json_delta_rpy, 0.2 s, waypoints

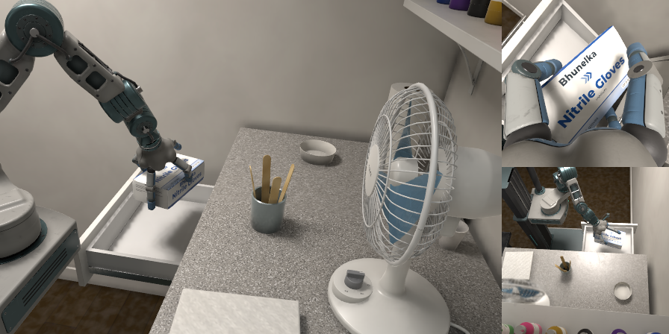R 502 -174 236, 50 -6 -86, -11 -99 0, 115, tips 0 -65 157, 98 0 156, 0 68 158, -112 0 147. Camera -472 -535 844, 87 10 -49, 15 -99 7

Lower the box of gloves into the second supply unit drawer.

{"arm": {"position": {"x": 0.8, "y": -5.8, "z": -56.1}, "rotation": {"roll": 0.2, "pitch": 0.7, "yaw": 8.0}, "grip": 0.62, "thumb": {"thumb_x": 0.0, "thumb_y": 20.4, "thumb_z": -1.7}, "index": {"index_x": -0.1, "index_y": 0.0, "index_z": 0.1}, "middle": {"middle_x": 0.0, "middle_y": -32.6, "middle_z": -3.1}, "ring": {"ring_x": 6.1, "ring_y": 0.0, "ring_z": 4.0}}}
